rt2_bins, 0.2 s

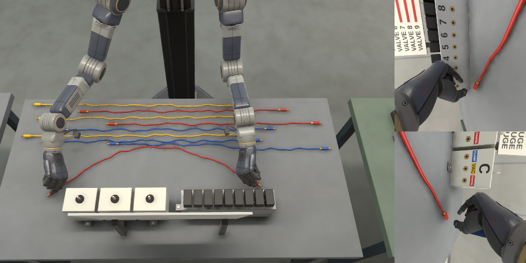R 680 -438 50, 51 -53 -68, 75 66 4, 8, tips 15 31 124, 16 63 125, 6 44 75, -10 40 66, -22 39 60. L 659 299 49, 44 58 -68, -82 58 -4, 8, tips 15 -31 124, 16 -63 126, 7 -44 74, -10 -40 66, -21 -39 60. Base. Camera 1076 81 1202, -47 1 -88, 1 100 0

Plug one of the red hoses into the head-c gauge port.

0 126 129 118 128 128 128 235 128 128 128 128 128 128 128 128 128 128 128 128 128 128 128 124 127 119 126 128 130 235 128 128 128 128 128 128 128 128 128 128 128 128 128 128 128 128 128 128
